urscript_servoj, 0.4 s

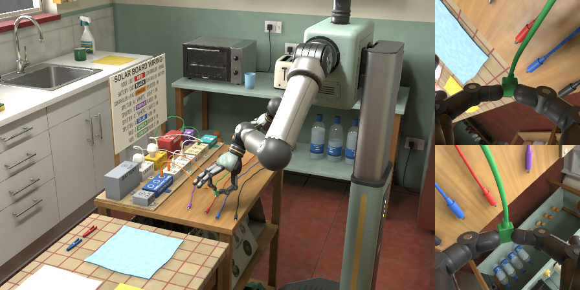R joints 17 42 -64 124 -12 -104 96, 413 -218 97, 45 -42 -79, 79 -23 57, 10, tips 0 -16 129, 23 79 145, 0 11 132, -23 79 145. L joints -2 56 -48 129 18 -101 84, 352 348 92, 24 50 -83, -66 -54 -52, 10, tips 0 16 130, 23 -79 145, 0 -12 130, -23 -78 145. Torso joints 851. Base. Camera -393 1846 947, 41 -83 -37, -90 -45 1
servoj([0.3039, 0.7412, -1.1090, 2.1593, -0.2069, -1.8115, 1.6788]) # right
rq_move(235) # right
set_thumb([0.000, -0.016, 0.129]) # right
set_index([0.023, 0.079, 0.145]) # right
set_middle([0.000, 0.011, 0.132]) # right
set_ring([-0.023, 0.079, 0.145]) # right
servoj([-0.0364, 0.9760, -0.8460, 2.2532, 0.3070, -1.7639, 1.4580]) # left
rq_move(236) # left
set_thumb([0.000, 0.016, 0.130]) # left
set_index([0.023, -0.079, 0.145]) # left
set_middle([0.000, -0.012, 0.130]) # left
set_ring([-0.023, -0.078, 0.145]) # left
set_torso([0.851])
set_base([0.000, 0.000, 0.0000])

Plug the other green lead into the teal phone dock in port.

servoj([0.4263, 0.6178, -1.0753, 2.0169, -0.2665, -1.8691, 1.5487]) # right
rq_move(255) # right
set_thumb([0.000, -0.010, 0.125]) # right
set_index([0.023, 0.077, 0.145]) # right
set_middle([0.000, 0.001, 0.126]) # right
set_ring([-0.023, 0.077, 0.145]) # right
servoj([0.0951, 0.9552, -0.8855, 2.1869, 0.1754, -1.7522, 1.4624]) # left
rq_move(255) # left
set_thumb([0.000, 0.008, 0.125]) # left
set_index([0.023, -0.077, 0.145]) # left
set_middle([0.000, -0.003, 0.125]) # left
set_ring([-0.023, -0.077, 0.146]) # left
set_base([0.000, 0.000, 0.0002])
